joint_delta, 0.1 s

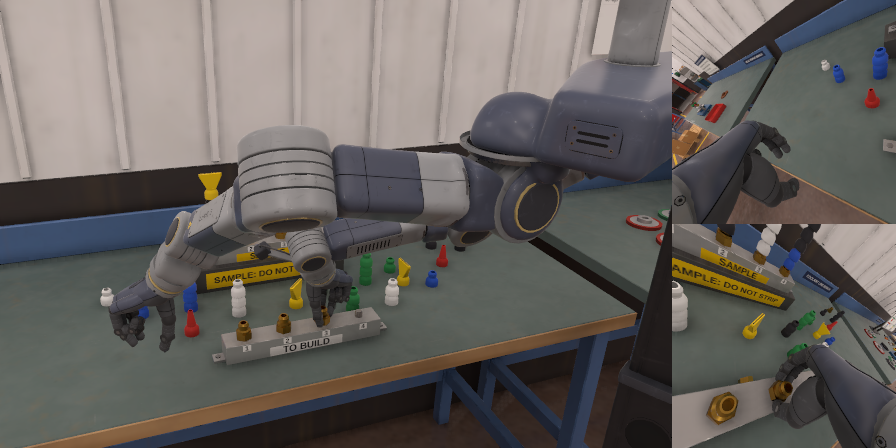R joints -43 60 -37 26 1 -104 124, 482 114 909, 1 -2 -100, 39 -92 2, 25, tips 12 25 124, 24 65 125, 6 66 125, -10 43 56, -22 42 51. L joints 68 99 -124 83 69 -29 56, 538 461 993, 0 0 -100, -94 -34 0, 38, tips 15 -20 124, 23 -74 125, 6 -73 125, -10 -40 66, -21 -39 60. Torso joints 685. Base. Camera -221 866 1555, 61 -68 -40, -74 -67 2

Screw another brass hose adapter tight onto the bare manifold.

R511486491534495497471507t502496500i500506500m500506500r500499501l500499501 L501500500501499500500501t501500500r500500499l500500500 B500500500
